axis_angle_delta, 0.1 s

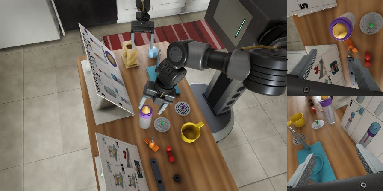R 509 -95 189, 27 79 -55, 95 -32 1, 80. L 597 255 220, 31 5 -95, -85 46 -25, 70. Camera 791 629 983, -21 -49 -85, -94 33 4

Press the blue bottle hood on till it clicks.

right position: -2.8 -4.9 -0.4; rotation: -0.93 0.35 -0.07 3.4; gripper: 7.7
left position: -0.2 2.1 1.1; rotation: -0.12 -0.80 0.58 9.5
